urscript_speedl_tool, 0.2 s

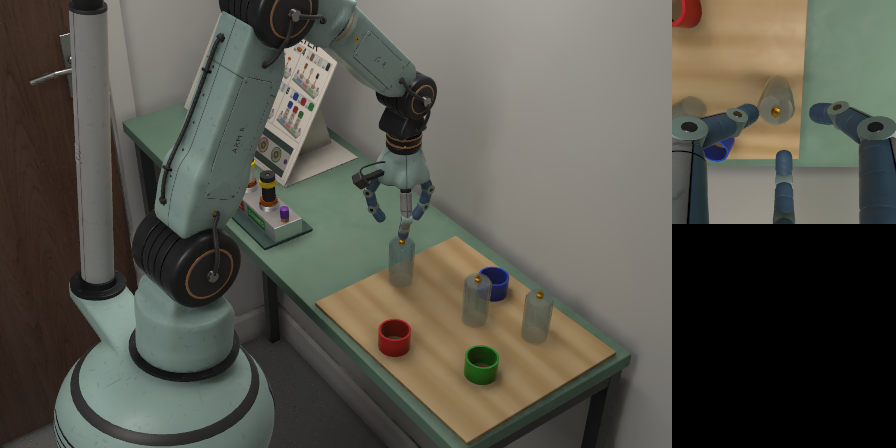R 102 1004 1387, -1 100 -1, -9 0 100, 54, tips 0 -35 146, 31 17 146, -31 18 146. Base. Camera 1991, -1 59 81, 100 1 0

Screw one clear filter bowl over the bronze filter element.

speedl(in_tool([-0.033, -0.026, 0.060, -0.02, 0.04, -0.40]), a=5)
rq_move(157)
set_thumb([0.000, 0.000, 0.000])
set_index([0.000, 0.000, 0.000])
set_middle([0.000, 0.000, 0.000])
set_base([0.000, 0.000, 0.00])
